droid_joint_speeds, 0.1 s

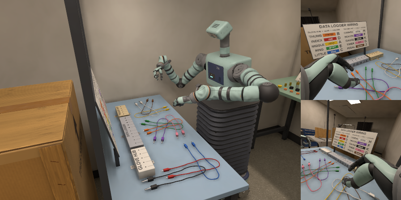R joints 26 32 24 124 113 -115 62, 437 -244 1058, 0 63 -77, 95 25 21, 14, tips 13 21 104, 13 58 105, 5 37 63. L joints 53 87 -54 129 57 -31 98, 470 173 1016, 10 -66 -75, -99 2 -15, 15, tips 12 -20 105, 13 -58 105, 5 -37 62. Torso joints 248. Base. Camera 924 1175 1535, -25 -88 -40, -95 30 -5

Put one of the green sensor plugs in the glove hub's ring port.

[0.00, 0.00, 0.01, 0.00, 0.01, 0.00, 0.00, 0.82, 0.000, 0.000, 0.000, 0.000, 0.000, 0.000, 0.000, 0.000, 0.000, -0.20, -1.35, 0.12, -0.17, -0.81, -1.76, 1.52, 0.82, 0.000, 0.000, 0.000, 0.000, 0.000, 0.000, 0.000, 0.000, 0.000, 0.000, 0.000, 0.000, 0.00]
